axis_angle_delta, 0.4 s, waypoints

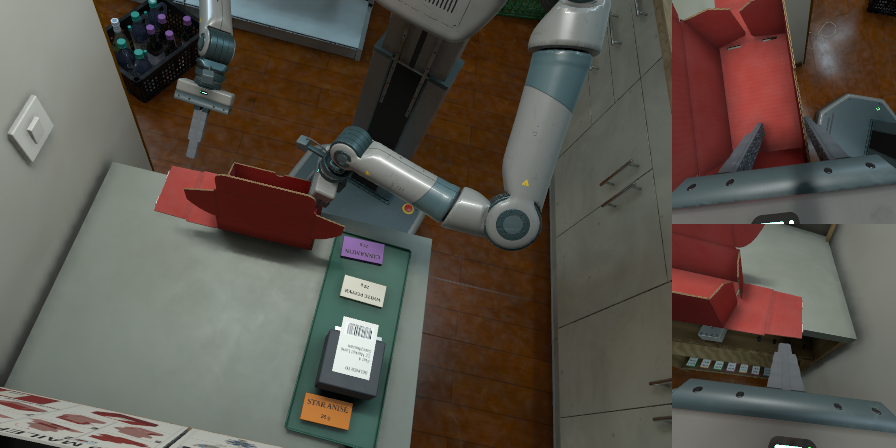R 480 -328 866, 70 18 -69, 32 -94 8, 0. L 442 -31 865, 16 -26 -95, -94 -33 -7, 75. Base. Camera 960 188 1909, -44 -10 -89, -51 85 15

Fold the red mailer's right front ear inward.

right position: 2.4 0.0 -3.3; rotation: 0.31 -0.94 0.13 5.8
left position: -0.1 0.0 -1.3; rotation: -0.22 0.97 -0.11 2.1; gripper: 7.5
base: 0.0 0.0 0.0
